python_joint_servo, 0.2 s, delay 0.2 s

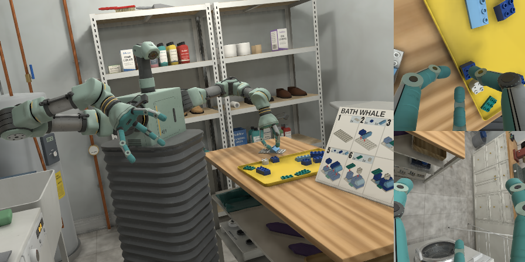R joints 72 117 -46 143 -109 66 -97, 339 -431 306, 78 1 -62, 29 -90 34, 142, tips 0 -82 147, 71 41 147, -71 41 147. L joints 107 76 -116 119 -112 70 -14, 442 353 75, 26 -21 -94, 75 -57 34, 33, tips 0 24 147, 21 -12 147, -21 -12 147. Torso joints 363. Base. Camera 943 -1197 501, -50 85 -19, 87 48 -13
right.servo_j([1.255, 2.044, -0.796, 2.492, -1.900, 1.149, -1.690])
right.gripper.move(0.142)
right.move_thumb(0.000, -0.082, 0.147)
right.move_index(0.071, 0.041, 0.147)
right.move_middle(-0.071, 0.041, 0.147)
left.servo_j([1.870, 1.320, -2.032, 2.072, -1.951, 1.224, -0.241])
left.gripper.move(0.033)
left.move_thumb(0.000, 0.024, 0.147)
left.move_index(0.021, -0.012, 0.147)
left.move_middle(-0.021, -0.012, 0.147)
torso.move(0.363)
base.move(0.000, 0.000, 0.000)

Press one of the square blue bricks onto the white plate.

right.servo_j([1.257, 2.045, -0.803, 2.494, -1.902, 1.144, -1.688])
left.servo_j([1.796, 1.273, -1.998, 2.068, -1.844, 1.049, -0.381])
left.move_middle(-0.022, -0.012, 0.147)
torso.move(0.364)
